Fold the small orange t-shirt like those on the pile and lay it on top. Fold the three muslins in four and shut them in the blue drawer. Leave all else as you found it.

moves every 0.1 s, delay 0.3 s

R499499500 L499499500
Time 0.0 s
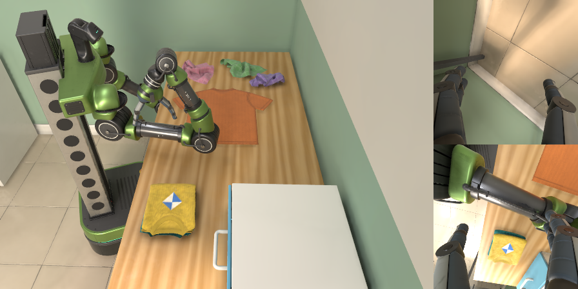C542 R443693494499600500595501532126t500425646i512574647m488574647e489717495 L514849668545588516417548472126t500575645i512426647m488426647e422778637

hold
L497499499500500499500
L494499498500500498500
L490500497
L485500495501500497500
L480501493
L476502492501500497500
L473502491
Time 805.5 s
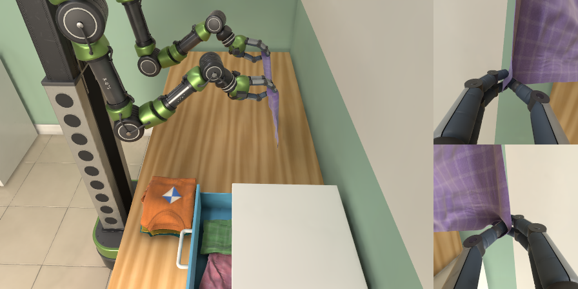C542 R547661491597518516519402498000t500497646i512504648m488504647e423679470 L549660554595518476481598499000t500505646i512496647m488498647e427679577

R438516501500500495500 L438513502500500496500
R440516501 L440515503
R444517501 L444516502
R457519501500500500500 L457519502500500500500
R474522501500500502500 L474521501500500502500
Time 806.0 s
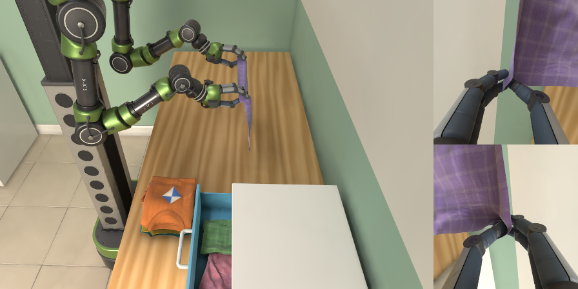C542 R522668491598511516511401498000t500497646i512504648m488504647e392677463 L525666555597511476489599499000t500505646i512496647m488498647e395677583

R502524500500500504500 L502525500500500504500
R529527499500500506500 L529527500500500506500
R550528498500500508500 L550528499500500507500
R561529498500500509500 L561528498500500509500
R565528498500500510500 L565528498500500510500
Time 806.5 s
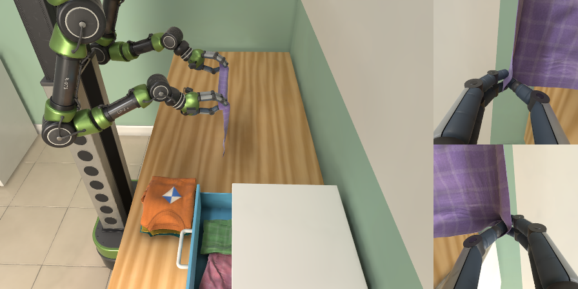C542 R507677492598511516511401498000t500497646i512504648m488504647e375671455 L509673556596512476488599499000t500505646i512496647m488498647e376670589

R565528498500500511500 L565528498500500511500
R563528497500500511500 L563529499501500511500
R560530497500500511500 L560530498501500511500
R556532498500500511500 L555532498501500511500
R551533498500500511500 L550533499500500510500
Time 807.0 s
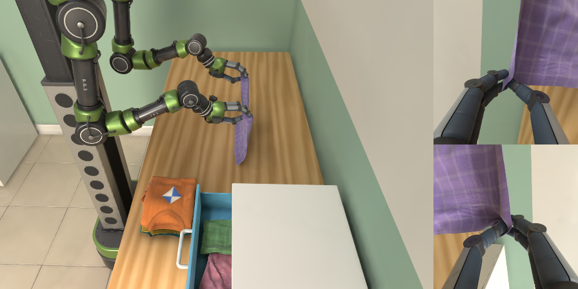C542 R530689491596523516523403498000t500497646i512504648m488504647e398679466 L533686555594523476476597499000t500505646i512496647m488498647e402679581

R544533498500500510500 L543533499500500510500
R537532498500500509500 L537532499500500509500
R529529498500500508500 L529529499501500509500
R522524499500500507500 L522525499501500508500
R514518500500500506500 L515518500
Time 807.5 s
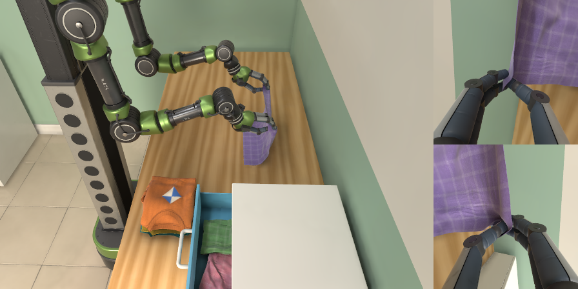C542 R554703490591537516538408498000t500497645i512504648m488504647e425679470 L556700554590537476462593500000t500505646i512496647m488498647e428679577

R509512500500500504500 L509512500500500504500
R504507500 L504507500
hold
hold
hold
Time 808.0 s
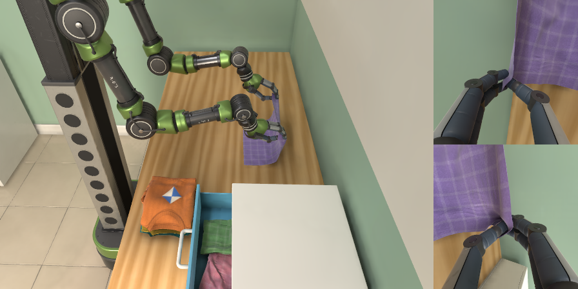C542 R564713490587546517547412497000t500497645i512504648m488504647e437677471 L566711553586546477453588501000t500505646i512496647m488498647e440677576

hold
hold
R499499499
hold
R499499499
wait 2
R497500500500500501500 L496500500
R493501500 L493502501500500501500
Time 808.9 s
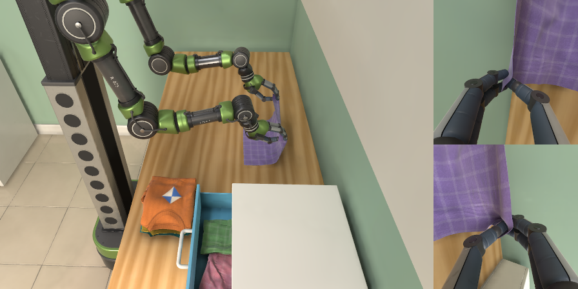C542 R564715490587546516547412497000t500497645i512504648m488504647e438677471 L566712553585547477452588501000t500505646i512496647m488498647e441677576

R486504500500500503500 L486505501500500502500
R479507501500500504500 L479508501500500504500
R473510501500500505500 L473512501500500505500
R469513501500500506500 L470516500500500506500
R468516501500500507500 L469519501500500507500
R469518501501500507500 L468521501501500507500
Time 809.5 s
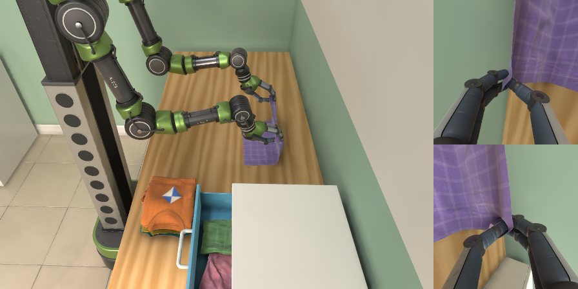C542 R559716490585549516550414497000t500497645i512504648m488504647e435677471 L562714554584549477449586501000t500505646i512496647m488498647e438677576

R470520501501500507500 L470522501501500507500
R472521501500500507500 L471524501500500507500
R473523500500500507500 L473526501500500507500
R475524500500500506500 L474528501500500507500
R477526500500500506500 L476529501500500506500
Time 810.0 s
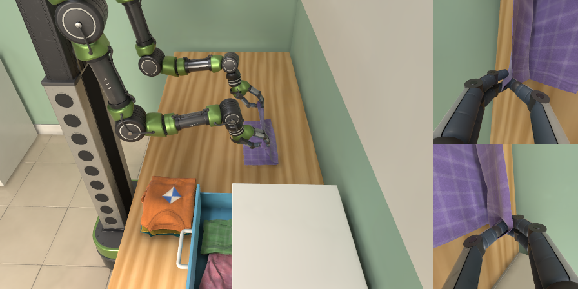C542 R547724490580557517558419497000t500497645i512504648m488504647e427679470 L549722554579557477441581501000t500505646i512496647m488498647e430679577

R480526501500500506500 L478529501500500506500
R483526500500500506500 L482529500500500506500
R487525500501500505500 L487527500501500505500
R492521500501500504500 L491521500500500504500
R496515500500500503500 L495514501t500476486
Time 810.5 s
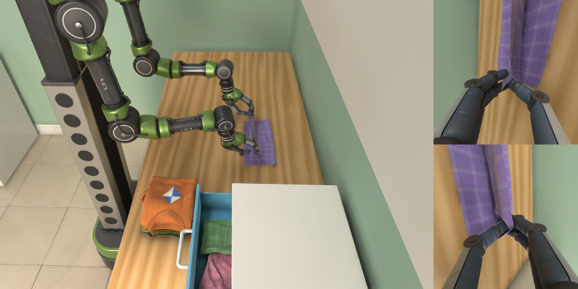C542 R537735491575564517565424497000t500498645i512504648m488504647e422679470 L539734554573564477434575501000t500505645i512496647m488498647e424680578

L497508501
hold
hold
hold
Rt500523486m500482490 L500498500501500501500t500477486
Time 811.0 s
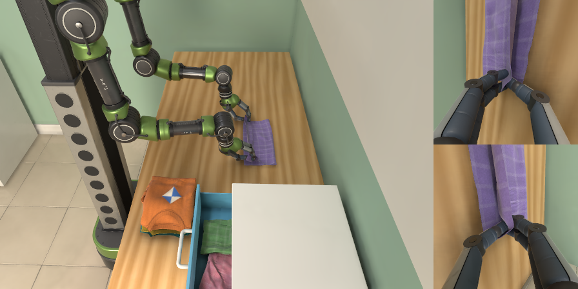C542 R535742491572568517569428496000t500498645i512504648m488504647e422679470 L536742555570567477431572501000t500505645i512496647m488498647e424680578

R500498499500500501500t500514491i500486492m500489493 L501498500t500485491i500512493m500511493
R501497499t500496498i500503498m500504498 L502497500t500502497i500496498m500495498
R502496500t500486500i500511499m500512499 L502497500500500501500t500514500i500486500m500489500
R502497500500499501500t500483501i500512499m500514500 L502496500t500517501i500487500m500487500
R502497500t500483502i500514500m500514501 L502496500t500515501i500487500m500485500
R502497500t500492501i500508500m500507501 L502497500500500501500t500506501i500494500m500491500
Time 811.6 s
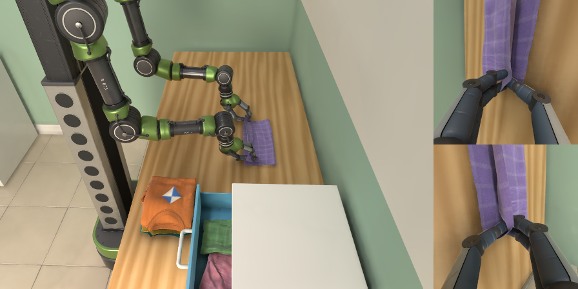C542 R535742491571568517570428497000t500496644i512506647m488506646e422679470 L537742554569568478430572502000t500506644i512494646m488495646e425680578

R502496500500500501500i500504500 L502497500
R502496500t500501500 L502497500t500499500
R502497500t500501500m500499500 L502497500t500499500
R501498500
hold
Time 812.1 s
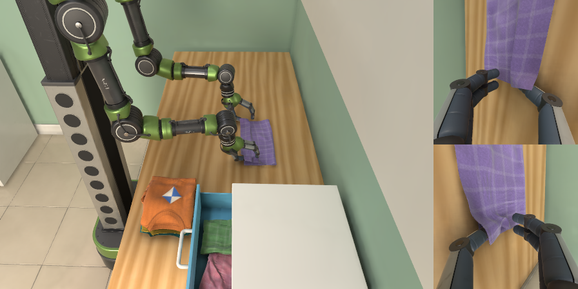C542 R536740491570569517571429497023t500479646i512519647m488520647e424679470 L538741555569569478429571502023t500521646i512481646m488481646e427679578

R498499499 L498499500
R496499499 L496499501
R492499497 L492499502
R489499496 L489499504
R486499495 L486499505
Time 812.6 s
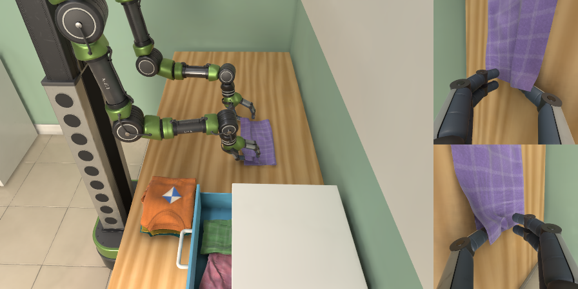C542 R536740491570570517571430497022t500480646i512519647m488519647e425679470 L538740555568569478429571502022t500520646i512481647m488481646e427679577

R485499495 L486499506
R485499495 L485499507
R486499495 L486499507
R486499495 L486499507
R486499495 L487499506
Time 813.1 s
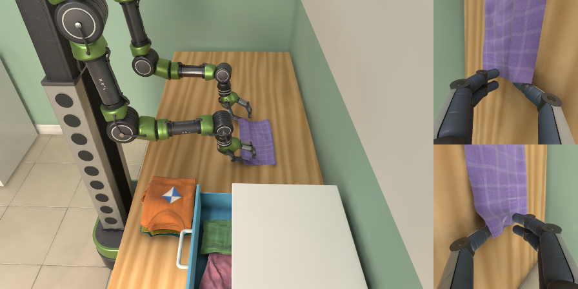C542 R532740489570570517571430497022t500480646i512519647m488519647e421680469 L534740556568569478429571502022t500520646i512481647m488481646e423680578

R489498495 L489498505
R491499496 L492498503
L495499502
hold
hold
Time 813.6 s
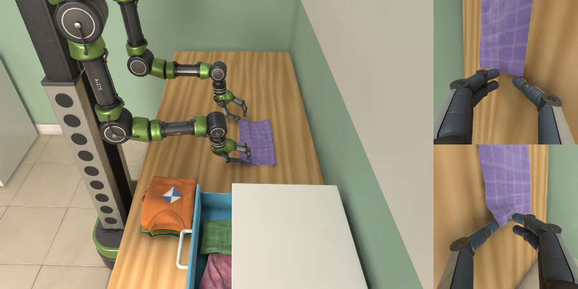C542 R527740487570570517571430497022t500480646i512519647m488519647e415680469 L529740559568569478429571502022t500520646i512481647m488481646e418680579

hold
R495499500 L497499500
R491498501 L493498500500500501500
R487497501500502502500 L489495500501498503500
R485494501499505505500 L487491500502496505500
R488488501498508508500 L488485500503493508500
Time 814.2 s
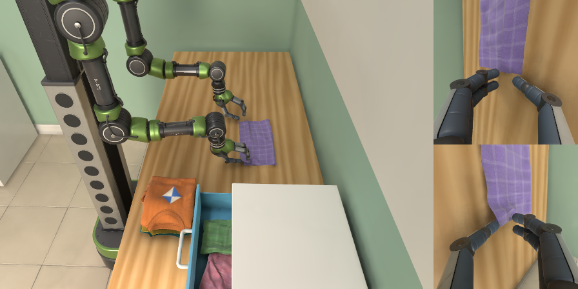C542 R526739486570569517571430497022t500480646i512519647m488519647e414680468 L528740559568569478429571502022t500520646i512481647m488481646e416680579

R491482501497510511500 L490480499503490510500
R495474501497511512500 L493474499504489511500
R497470501497511512500 L495471499504489511500
R498468501497510510500 L496469500503490510500
R498468501498509509500 L497471500503491509500
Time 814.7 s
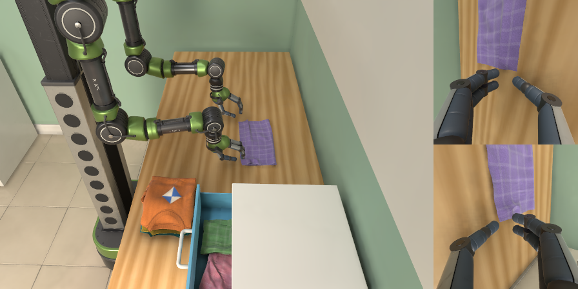C542 R521736487565575511576435493022t500480646i512519647m488519647e412680468 L523736560564575484424565498022t500520646i512481647m488481646e416680579

R498474501498507507500 L498476500502493507500
R499481501499505505500 L499483499501495505500
R499490501 L500490500
hold
L499498500
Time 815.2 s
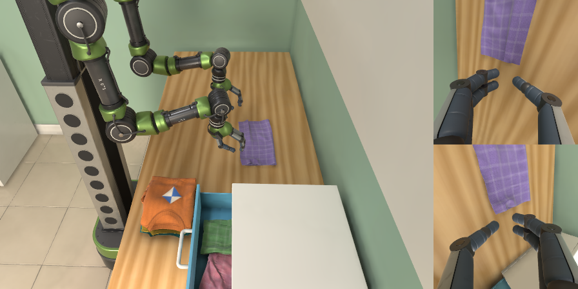C542 R520724487554584499583446484022t500480646i512519647m488519647e420680470 L522724560554584496416554490022t500520646i512481647m488481646e422680578

R499499500
hold
hold
R501500502501501500500t500492500i500508500m500509500 L498499500499499500500
R502500504502503501500t500483500i500516500m500517500 L497499500497498501500
R506500509503507502500t500476500i500524500m500524500 L494498500494495502500
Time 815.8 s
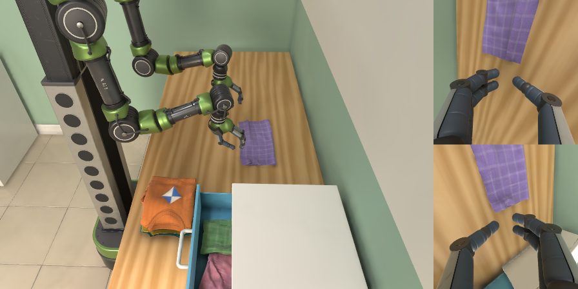C542 R520722487552585498584448482022t500480646i512519647m488519647e421679470 L522722560552585498415552488022t500520646i512481647m488481646e424680578

R509500514505510503500t500475500i500525500m500525500 L492497500491492502500
R512500518506514505500 L490495500488489503500
R514500520507516505500 L489495500486487503500
R515501521508517506500 L488495499484486504500
R515501522509517506500 L488495499484485504500
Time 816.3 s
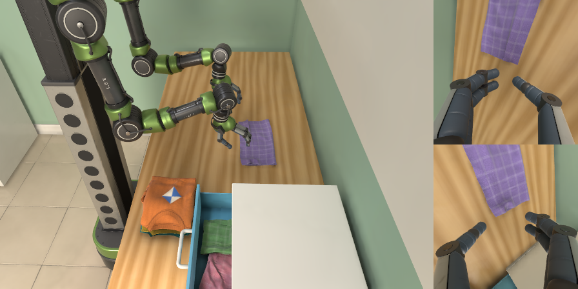C542 R522722490550587497583451473073t500454646i512544647m488544647e424679471 L520721559551586495415549479022t500520646i512481647m488481646e423680578

R515501521509518506500 L488495498484485504500
R514502520509518506500 L488495498484486504500
R513503519509518506500 L488496498484486504500
R512503518509518506500 L488496498484486504500
R512503517509518505500 L488496497484485504500
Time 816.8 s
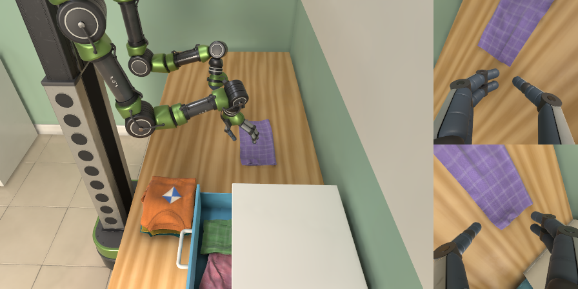C542 R528723499541591496577463448085t500448646i512550647m488550647e434677473 L515719559548587486420536452022t500520646i512481647m488481646e418680579

R511503516508517505500 L488497497484486504500
R510503515508517505500 L488497497484486505500
R509503514507517506500 L489498497484486506500
R509504514505516506500 L489498496484487508500
R509504513504516506500 L490498496485488510500
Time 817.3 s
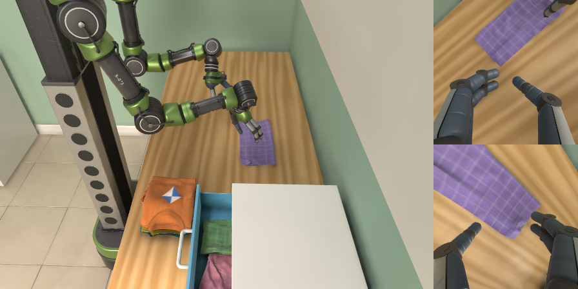C542 R534725506532595497563476426085t500448646i512550647m488550647e442675475 L511718558546585476431518430022t500520646i512481647m488481646e412680579

R509505513503516506500 L490498495485489511500
R509506512503515506500 L490498494485489511500
R508507512503515506500 L490499493485489511500
R508507512503515506500 L491498493485489512500
R507507511502515506500 L491498492485489512500
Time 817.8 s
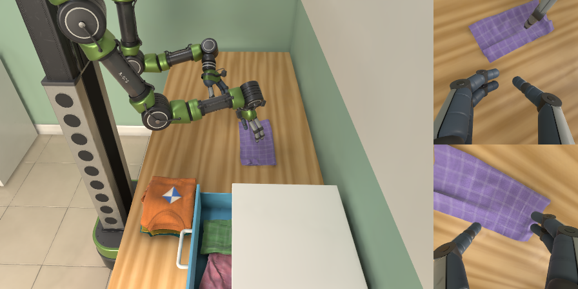C542 R538727512523597497545486412085t500448646i512550647m488550647e448673477 L507717556541584465444492417022t500520646i512481647m488481646e409680578

R507508510502515506500 L492498492485489512500
R507509509502516506500 L492499491485489511500
R507509509503516506500 L492499491485489511500
R506509508503515506500 L491500490485489511500
R505509508503515506500 L492500490485489512500
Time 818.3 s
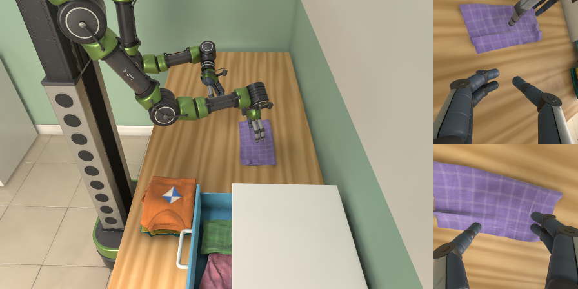C542 R541730517513599496525493404085t500448646i512550647m488550647e454670480 L503717552533582453462466414022t500520646i512481647m488481646e407679577

R504509506502514506500 L493499490486490511500
R503508505502513505500 L494499491488491509500
R502506503502510504500 L495500493491493507500
R501505502 L496500495494495505500
R500504501501503501500
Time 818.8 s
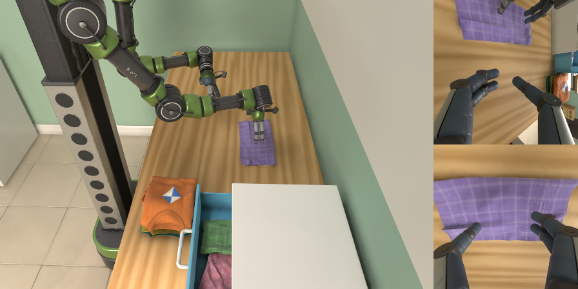C542 R544735520503600497504497400085t500448646i512550647m488550647e460666481 L500717548528576441482444419022t500520646i512481647m488481646e404679576

R499506500
R499510500500501500500 L499499499
R499513499
R499516499
R499516499
